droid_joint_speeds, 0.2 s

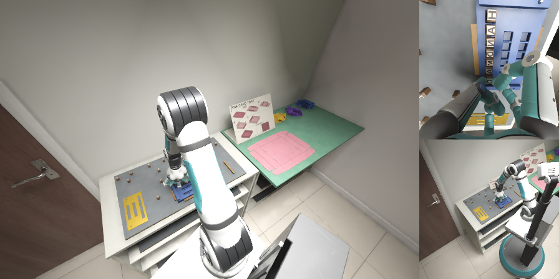R joints 16 30 123 3 30 -131, 468 -110 64, -3 4 -100, -38 92 4, 29, tips 0 28 100, 25 -8 109, 8 9 146, -16 22 108, -10 -5 146. Torso joints 721. Base. Camera 0 126 854, 51 -53 -67, -72 -69 0

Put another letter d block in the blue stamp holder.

[-0.01, 0.07, -0.01, 0.01, -0.06, 0.00, 0.91, 0.000, 0.000, 0.000, 0.000, 0.000, 0.000, 0.000, 0.000, 0.000, 0.000, 0.000, 0.000, 0.000, 0.000, 0.000, 0.000, 0.000, 0.000, 0.00]
